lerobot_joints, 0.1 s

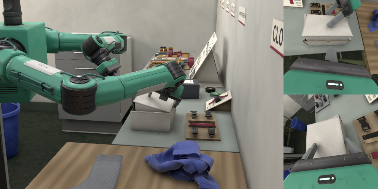R joints 78 43 -78 82 -56 69 -38, 658 -137 99, -9 75 -66, 91 -20 -35, 100. L joints 87 13 -85 121 -131 90 81, 499 -95 142, 60 -27 -76, -41 -91 0, 0. Torso joints 525. Base. Camera 512 -1534 513, 4 96 -27, 100 -4 0
{"right_j1.pos": 78.3, "right_j2.pos": 42.7, "right_j3.pos": -78.3, "right_j4.pos": 82.3, "right_j5.pos": -55.6, "right_j6.pos": 68.5, "right_j7.pos": -38.3, "right_grip.pos": 90, "left_j1.pos": 86.9, "left_j2.pos": 12.9, "left_j3.pos": -84.6, "left_j4.pos": 120.8, "left_j5.pos": -130.9, "left_j6.pos": 90.0, "left_j7.pos": 81.3, "left_grip.pos": 0, "t1.pos": 524.6, "forward.pos": 0.0, "left.pos": 0.0, "turn_left.pos": 0.0}

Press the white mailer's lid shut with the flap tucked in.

{"right_j1.pos": 77.9, "right_j2.pos": 44.3, "right_j3.pos": -78.6, "right_j4.pos": 86.2, "right_j5.pos": -59.5, "right_j6.pos": 64.4, "right_j7.pos": -39.2, "right_grip.pos": 91, "left_j1.pos": 87.6, "left_j2.pos": 12.6, "left_j3.pos": -83.6, "left_j4.pos": 121.8, "left_j5.pos": -129.6, "left_j6.pos": 91.4, "left_j7.pos": 82.0, "left_grip.pos": 3, "t1.pos": 524.1, "forward.pos": -0.1, "left.pos": -0.1, "turn_left.pos": 0.0}
